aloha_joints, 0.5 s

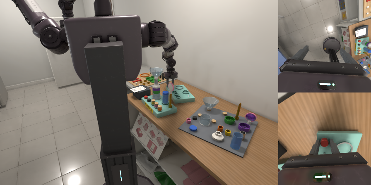R joints 71 32 -115 24 -59 23 88, 573 -461 57, 0 0 -100, 9 -100 0, 35. L joints -29 146 44 95 -84 46 133, 483 251 507, 0 0 -100, 0 -100 0, 110. Torso joints 897. Base. Camera -730 -56 662, 89 -9 -44, -12 -99 -5
[-0.510, 2.549, 0.777, 1.652, -1.470, 0.803, 2.319, 1.00, 1.246, 0.553, -1.999, 0.424, -1.030, 0.395, 1.527, 0.32, 0.897, 0.000, 0.000, 0.000]

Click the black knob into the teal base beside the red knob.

[-0.510, 2.548, 0.777, 1.654, -1.469, 0.801, 2.321, 1.00, 1.290, 0.625, -1.955, 0.543, -1.067, 0.328, 1.526, 0.38, 0.897, 0.000, 0.000, 0.000]
